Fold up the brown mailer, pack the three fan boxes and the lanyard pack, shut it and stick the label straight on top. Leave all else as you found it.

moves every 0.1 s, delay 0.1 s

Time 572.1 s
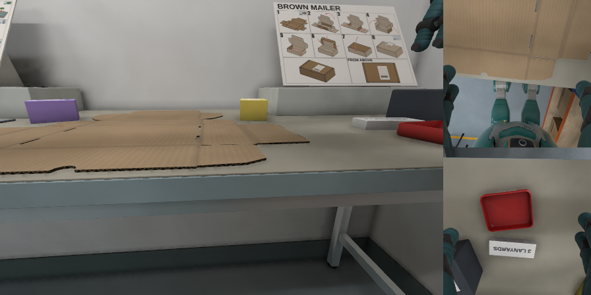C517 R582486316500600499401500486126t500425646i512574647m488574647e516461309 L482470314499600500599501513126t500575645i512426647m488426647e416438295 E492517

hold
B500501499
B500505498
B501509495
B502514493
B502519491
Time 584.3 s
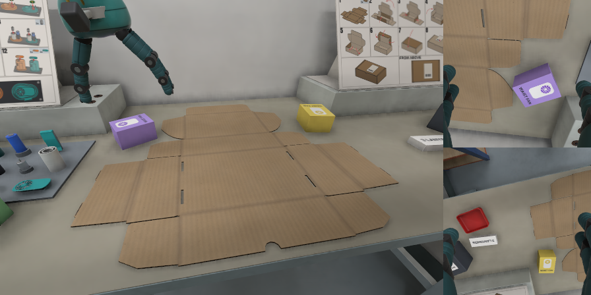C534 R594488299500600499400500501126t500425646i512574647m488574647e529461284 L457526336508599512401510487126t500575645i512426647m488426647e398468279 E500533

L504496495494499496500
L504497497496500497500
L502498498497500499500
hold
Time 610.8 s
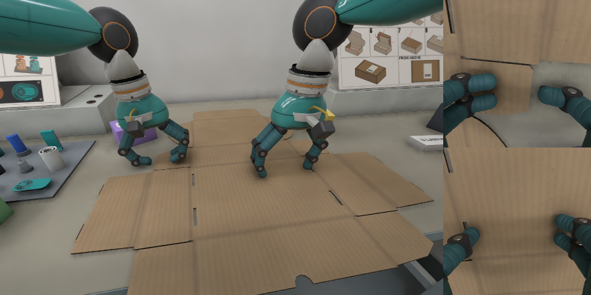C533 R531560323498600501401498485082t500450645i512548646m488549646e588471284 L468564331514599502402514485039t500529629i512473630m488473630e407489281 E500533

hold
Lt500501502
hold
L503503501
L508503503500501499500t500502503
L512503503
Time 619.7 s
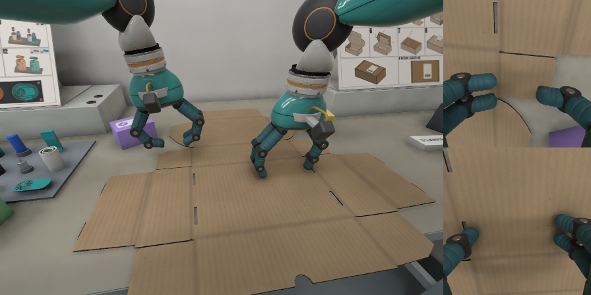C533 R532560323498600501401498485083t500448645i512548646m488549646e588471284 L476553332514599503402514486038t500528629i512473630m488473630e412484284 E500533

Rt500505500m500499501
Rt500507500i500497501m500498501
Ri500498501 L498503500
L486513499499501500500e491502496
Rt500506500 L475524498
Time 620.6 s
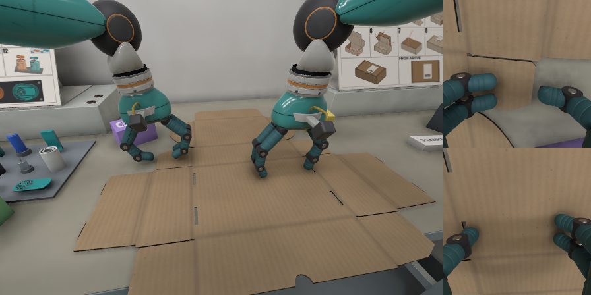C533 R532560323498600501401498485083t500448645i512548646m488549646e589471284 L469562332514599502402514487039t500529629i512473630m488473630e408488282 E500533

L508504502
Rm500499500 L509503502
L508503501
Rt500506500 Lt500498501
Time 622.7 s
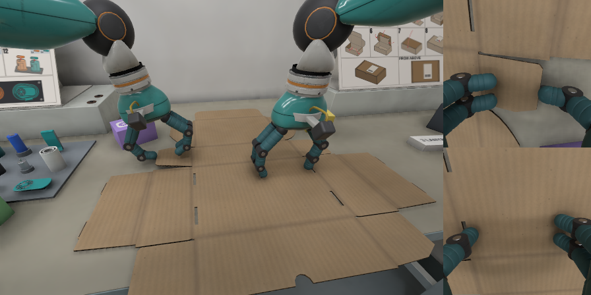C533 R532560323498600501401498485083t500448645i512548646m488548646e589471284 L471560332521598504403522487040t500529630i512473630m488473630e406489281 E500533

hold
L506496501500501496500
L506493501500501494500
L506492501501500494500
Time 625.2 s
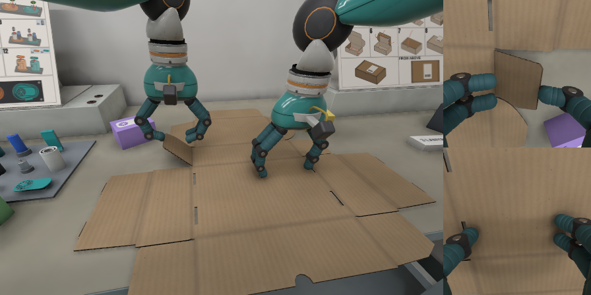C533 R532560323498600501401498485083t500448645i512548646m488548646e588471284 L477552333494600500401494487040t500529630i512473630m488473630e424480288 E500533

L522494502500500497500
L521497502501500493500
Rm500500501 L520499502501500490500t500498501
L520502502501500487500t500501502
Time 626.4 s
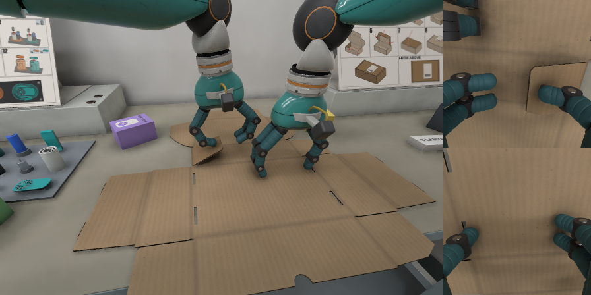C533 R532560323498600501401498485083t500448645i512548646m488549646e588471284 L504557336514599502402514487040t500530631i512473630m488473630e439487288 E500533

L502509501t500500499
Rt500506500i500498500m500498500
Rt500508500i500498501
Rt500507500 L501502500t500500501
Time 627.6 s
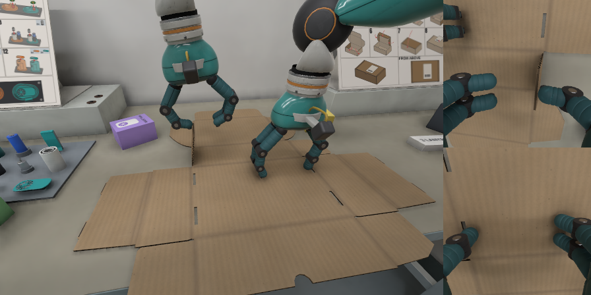C533 R532560323498600501401498485083t500448645i512548646m488548646e588471284 L490541332515599504401515494040t500529630i512473630m488473630e421479288 E500533

L506498461512539499500e476495492
L507499461512540499500
L507499462512540499500
Rt500503501 L507500462512540499500
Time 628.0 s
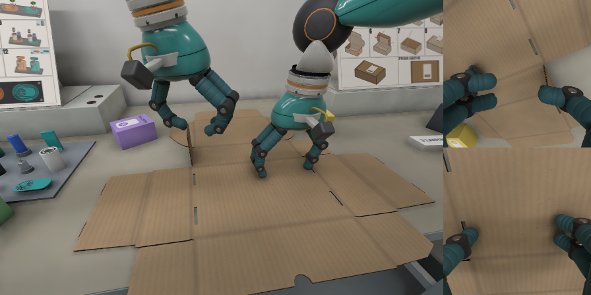C533 R532560323497600501401498485083t500448645i512548646m488549646e588471284 L491537315521597512413513547040t500529630i512473630m488473630e409476284 E500533

L507499461512540499500
L507500461512539499500
Rt500504500 L508509458514537500500
Rt500505500i500500501 L508520453516532502500
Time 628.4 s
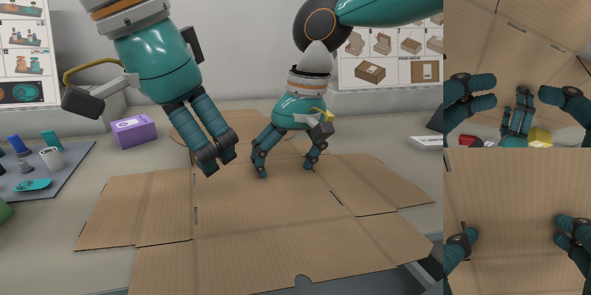C533 R532560323498600501401498485083t500448646i512548646m488548646e588471284 L494536300529594515449502586040t500529630i512473630m488473630e403476281 E500533

Rm500500501 L508534452517521503500
L507545455517510503500
L506546467513503501500
Rt500504500 L504540482509500500500
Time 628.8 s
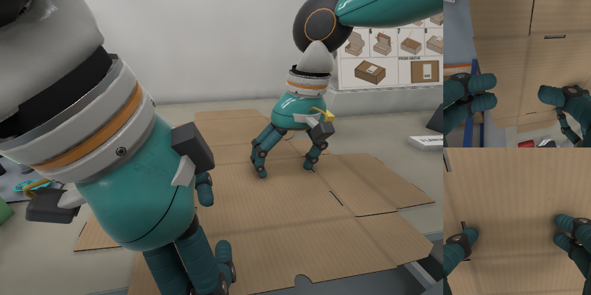C533 R532560323497600501401498485083t500448645i512548646m488548646e588471284 L497550278534590527487476596040t500529630i512472630m488472630e406488280 E500533

L501535495506500501500
L499530501504500501500
Rm500501501 L499519503
Ri500501501
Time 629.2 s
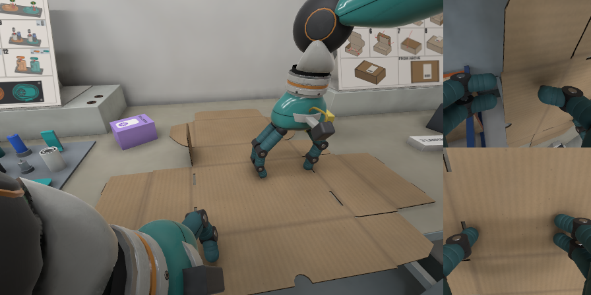C533 R532560323497600501401497485083t500448645i512548646m488548646e588471284 L498565273533587536488466593040t500529630i512472630m488472630e409502277 E500533

L499504501
hold
hold
L498504507
L497503515t500499501
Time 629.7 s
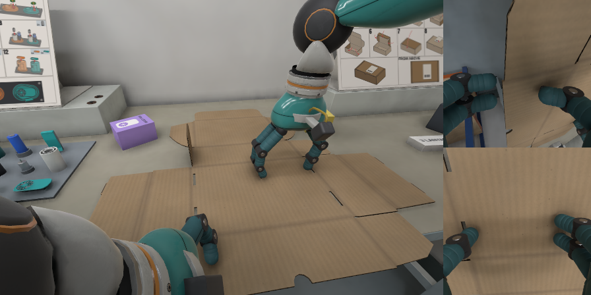C533 R532561323497600501401497485083t500448645i512548646m488549646e588471284 L498566273534587537488465593040t500530629i512472630m488472630e409503276 E500533

L496498520497499500500t500500502
L496491520495499500500t500502503
L497483520493500499500
L498477518490500498500
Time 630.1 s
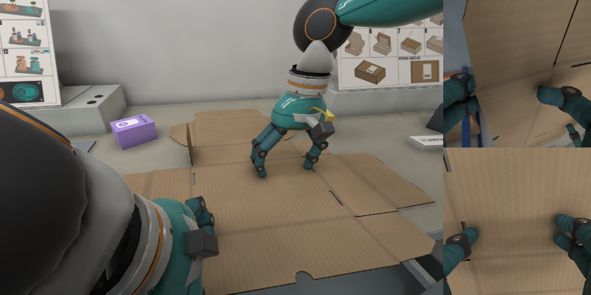C533 R532560323497600501401497485083t500448645i512548646m488549646e588471284 L497564280533588533488469594041t500529630i512472630m488469632e407498278 E500533

Ri500500501 L497474521488500498500t500500499m500505498
Rt500505501i500499501m500499501 L497474527487500497500t500500499
Rt500506500i500498501m500498500 L497479533487499497500m500509497
R501512497t500507501i500497501 L497486536487499498500m500509497
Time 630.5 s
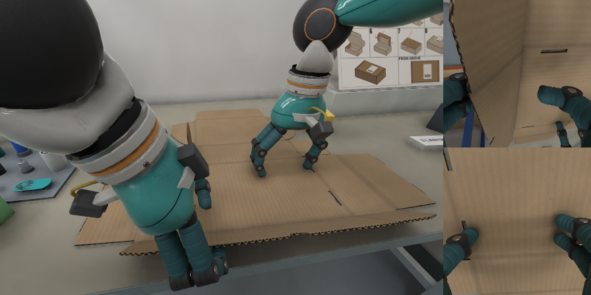C533 R532560324497600501401498486083t500449645i512548646m488549646e588471284 L495555288535592518487486598043t500529629i512471631m488467632e403485280 E500533

Rt500508500i500496501m500497500 L496494538489500498500m500509497
Ri500497501 L496502537493500498500i500503499m500508498
Rt500507500 L497507533m500508498
Rt500506500m500498501 L497510526499499499500i500506498
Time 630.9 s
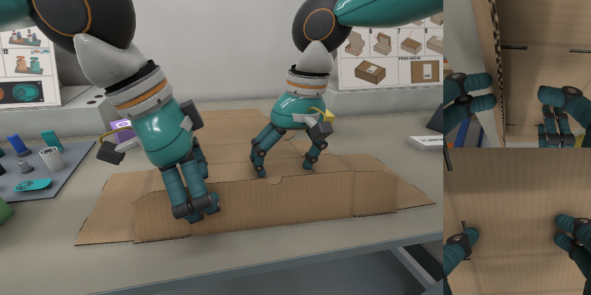C533 R531560324498600501401498486083t500449645i512549646m488549646e588471284 L494554301537593506487499599041t500529629i512468632m488473630e403479281 E500533

Ri500498501 L498508517i500508498
Rt500505500 L498505510i500510498m500498501
Li500512498m500498501
Li500514498m500498501
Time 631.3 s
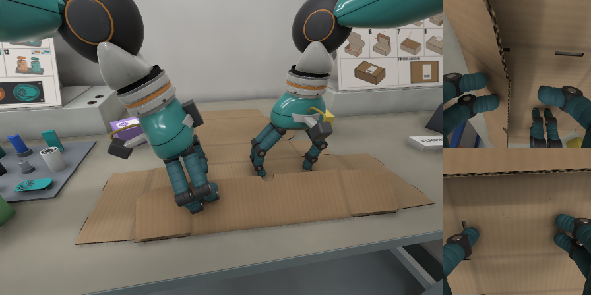C533 R531561324497600501401498486083t500449645i512549646m488549646e588471284 L494555305538592504487501599042t500529629i512464631m488475629e404481281 E500533

L499503506i500516497m500498501
Rm500499501 L500496494501501501500i500517497m500498501
L501486478501502500500i500519497
L502471467i500515496
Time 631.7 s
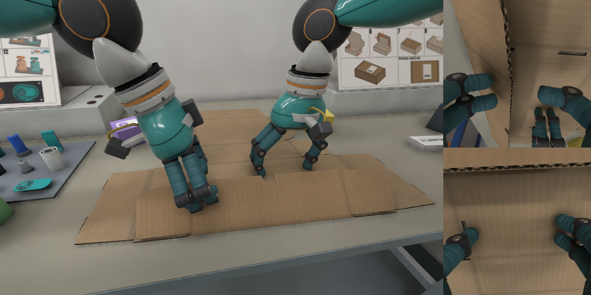C533 R531560324497600501401498486083t500449645i512549646m488549646e588471284 L494554302537593504488500599039t500529629i512473630m488473630e403480281 E500533

L503460464500500499500i500508498
L501465472493490498500i500503499e491480498
L497480482484477496500i500498501
L495491488479470494500i500492502
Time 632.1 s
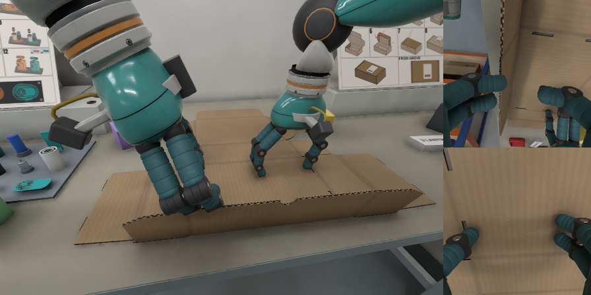C533 R531560324497600501401498486083t500449645i512549646m488549646e588471284 L494541290538592504482504598034t500529629i512482628m488472630e399473280 E500533

Rm500498501 L493496490478469494500i500490502
L493498491478469494500i500492502
L493499491478469494500
L493499491478469494500
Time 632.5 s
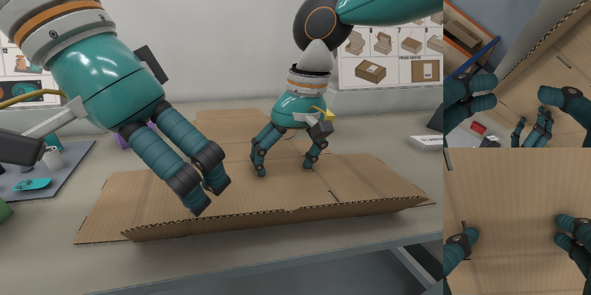C533 R531560324497600501401498486083t500449645i512549646m488549646e588471284 L491538284548588494439538570039t500529629i512473630m488472630e392474276 E500533

L493500490478469494500e481503483
L493499490479469494500e481502483
L493500491479469494500e481503482
L494508491480470494500e484508482
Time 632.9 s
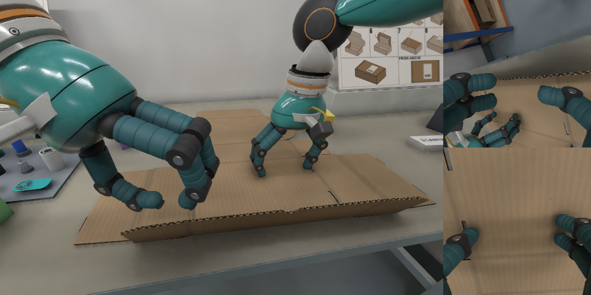C533 R531560324497600501401498486083t500449645i512549646m488549646e588471284 L489537280557582491422557527039t500529629i512472631m488472630e384476269 E500533

L495516492482473495500
L496528495488483496500
L498537498495493498500
L500528500
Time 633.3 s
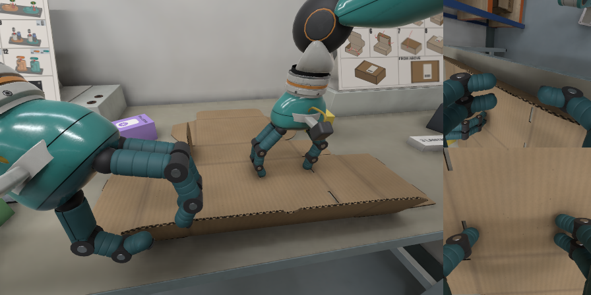C533 R531560324497600501401498486083t500449645i512549646m488549646e588471284 L487546277566575494425564481039t500529629i512472631m488472630e379482262 E500533

L500512501
L499503502500500501500
hold
L499502503m500501502
R501510497 L495500511500500503500
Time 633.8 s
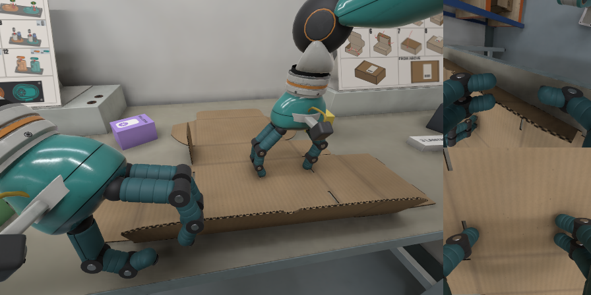C533 R531560324497600501401498486083t500449645i512549646m488549646e588471284 L487550276566575494426564481040t500529629i512472631m488471629e379486261 E500533

R501508497 L488497523500500505500
L490496531502501507500m500503501
Rt500506501i500497501 L496496532505501508500m500506500
Rt500508501i500496501m500496501 L506496528507501510500m500504499
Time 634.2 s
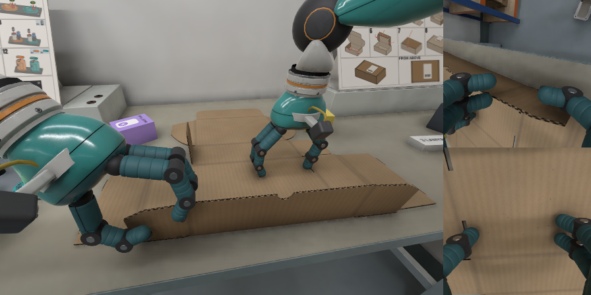C533 R531560324497600501401498486083t500449645i512549646m488549646e588471284 L484549282563578495423561482042t500529629i512472631m488467632e380483263 E500533

L512498525507501513500m500501499
Rt500509500i500495501m500495500 L515503520506501515500
L515508515504500517500e537494530
Rt500510500i500494501 L514512512501500518500m500499500
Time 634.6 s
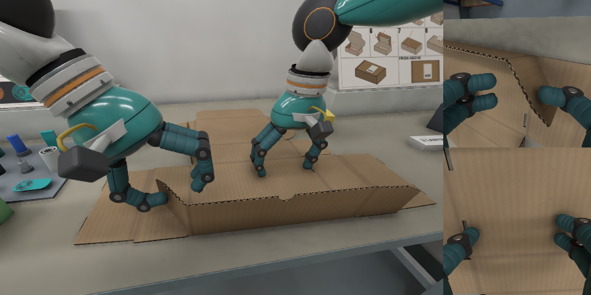C533 R532560323498600501401498486083t500449646i512549646m488549646e588471283 L487549294547588503412547489040t500529630i512472631m488473631e390481273 E500533

Rt500509500i500495501 L513515511499500518500
Rt500508500m500497501 L516515510498499517500
Rt500507500i500496501m500498501 L520514508498497515500
Rt500506500i500497501m500499501 L524511503496493509500t500499500
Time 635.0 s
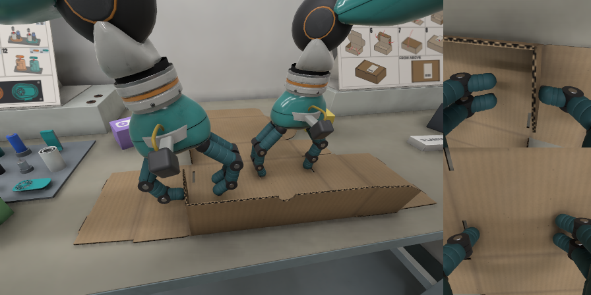C533 R532560323498600501401498486082t500449646i512549646m488548646e588471284 L493555299523597503403523489040t500529629i512472631m488472631e409480284 E500533

Rt500505500 L527509498495488503500
Ri500497501 L527508492494485500500
L524508487493484499500
L516506489495489499500
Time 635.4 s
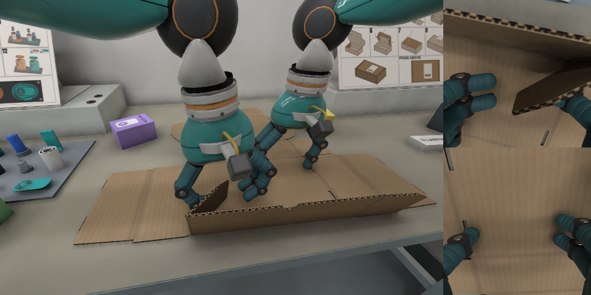C533 R532560323498600501401498486082t500449645i512549646m488548646e588471284 L504559298514599498405513473040t500529629i512472631m488472631e424483288 E500533

L506503495
hold
hold
L490497508504506500500
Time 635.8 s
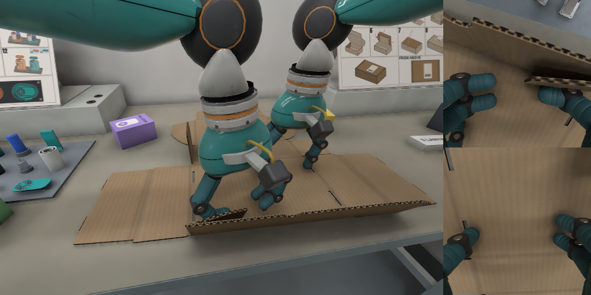C533 R532560323498600501401498486082t500449645i512549646m488548646e588471284 L508560295515599495408512463039t500529629i512472631m488472631e427486288 E500533

L480493514508513501500
L471486510508516501500e475481498
L468479500504516501500e469477496
L473467492502511500500e471474495
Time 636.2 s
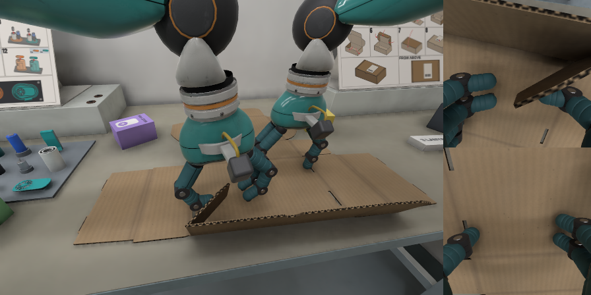C533 R532560323498600501401498486082t500449645i512549646m488548646e588471284 L500557299514599502403514479039t500529629i512472631m488472631e421481287 E500533

L479459487500505500500t500501500
L473465493
L461479502
L453494512
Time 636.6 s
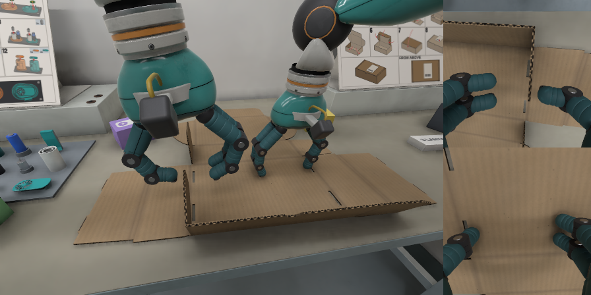C533 R531560323498600501401498486082t500449645i512549646m488548646e588471284 L489542295514599502402515489040t500529629i512472631m488472631e408470284 E500533

L450503518
L449508520
L450510520e471496478
L456520517
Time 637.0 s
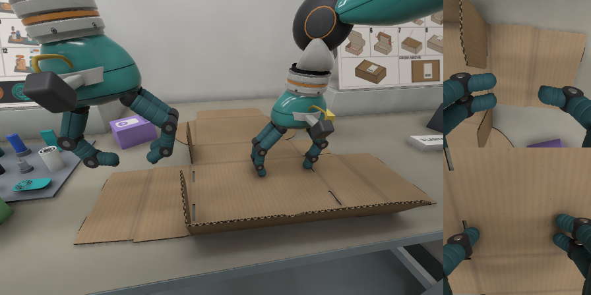C533 R532560323498600501401498486082t500449645i512549646m488548646e588471284 L468541302514599502402515489040t500529629i512472631m488472631e392468275 E500533

L463532514
L475544508
L486548503
L495538500
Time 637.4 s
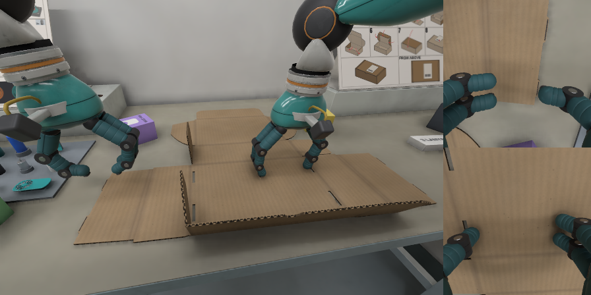C533 R532560323498600501401498486082t500449645i512549646m488548646e588471284 L452554308514599501402514489040t500529629i512472631m488472631e385472269 E500533

L498523500
L500511500
Lt500500501
Lt500501502
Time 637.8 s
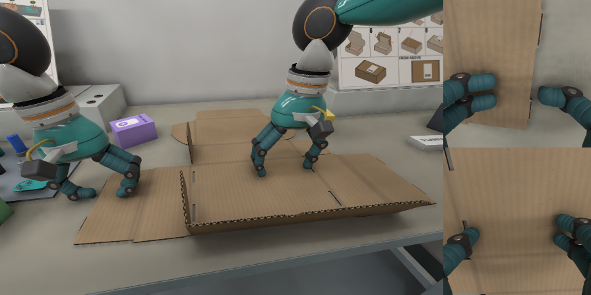C533 R532560323498600501401498486082t500449645i512549646m488548646e588471284 L451564308514599502402514489039t500529628i512472631m488472631e385478269 E500533

Lt500501503
L501504501
L504503502t500501504
L508503504t500502504
L510503504
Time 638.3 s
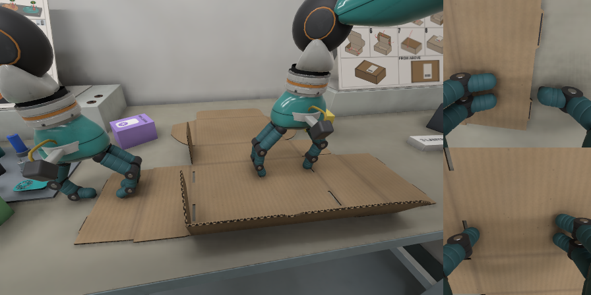C533 R532560324498600501401498486082t500449645i512549646m488548646e588471284 L451564308513599502402513489039t500528628i512472631m488472631e386478270 E500533

L509504502
L507504501t500501503
L505503500
L503502500500501497500t500498503
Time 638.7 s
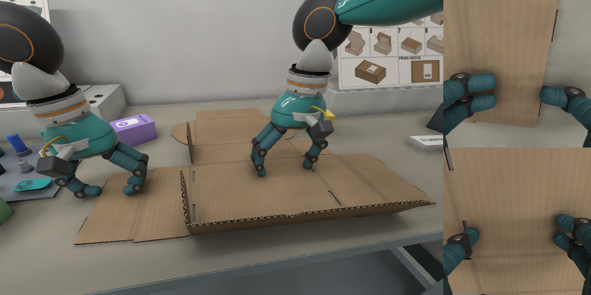C533 R532560324498600501401498486082t500449645i512549646m488548646e588471284 L453564309513599502401513489042t500531629i512472631m488472631e388478271 E500533

L502500500500501496500
L501498500501500495500t500497502
L501496500501500495500t500496501
L502495500500500495500t500496500e495495496
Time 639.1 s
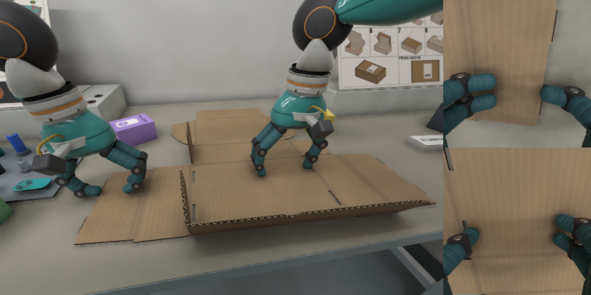C533 R532560324498600501401498486082t500449645i512549646m488548646e588471284 L453563309516599502402516489042t500532632i512472631m488472631e386478270 E500533

L502493500500500496500t500496499
Lt500495498
Lt500495497
hold
